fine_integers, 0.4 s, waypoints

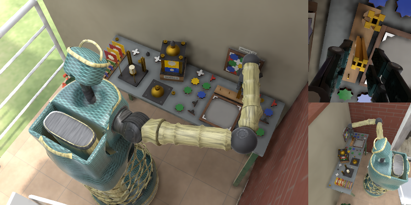R 648 -582 151, 0 0 -100, -100 -1 0, 34. Base. Camera -401 -694 1678, 40 29 -87, 49 -87 -6
64759,-58218,15096,-22308,22060,26,3449,0,0,0

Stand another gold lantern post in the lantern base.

64684,-58190,14175,-22291,22045,8,3449,2,1,1
